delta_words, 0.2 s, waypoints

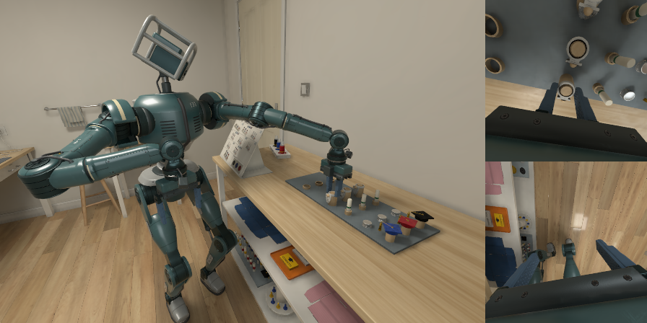R -209 376 591, 0 100 0, -73 0 -68, 110. L 334 419 758, 0 100 0, 40 0 -92, 32. Base. Camera 484, -2 34 94, 100 5 0

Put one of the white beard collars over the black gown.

L up 36 away 2 close 8 B500500500
